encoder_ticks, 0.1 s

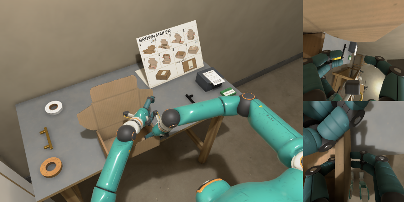R joints 84 38 -72 96 -123 78 -11, 541 -42 49, 36 5 -93, -2 -100 -6, 4, tips 0 -22 131, 12 -1 131, -12 -1 130. L joints 58 27 -34 89 -120 36 -12, 619 -68 168, 53 -80 -29, 18 -23 96, 46, tips 0 32 129, 12 -32 130, -12 -31 131. Torso joints 460. Base. Camera 46 276 930, 58 -34 -74, -50 -87 1
3003,2484,1228,3137,654,2934,1919,4,0,-22,131,12,-1,131,-12,-1,130,2706,2351,1665,3058,683,2459,1911,46,0,32,129,12,-32,130,-12,-31,131,460,0,0,2048

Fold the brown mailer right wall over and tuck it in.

3045,2514,1260,3198,632,2976,1944,0,0,-5,121,12,-15,119,-12,-14,120,2724,2355,1699,3116,632,2483,1937,49,0,32,129,12,-31,130,-12,-36,132,434,0,0,2048
